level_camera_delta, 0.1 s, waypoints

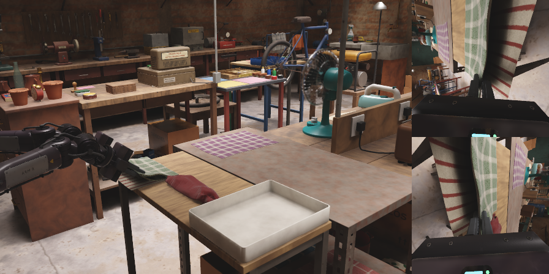R -232 491 1168, 63 62 46, 50 -78 37, 5. L -321 489 1293, 64 62 46, -50 79 -37, 6. Base. Camera 526, -1 30 95, 100 3 0

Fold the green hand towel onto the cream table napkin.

R483510487504500494498 L481512488504500495501 B500500500
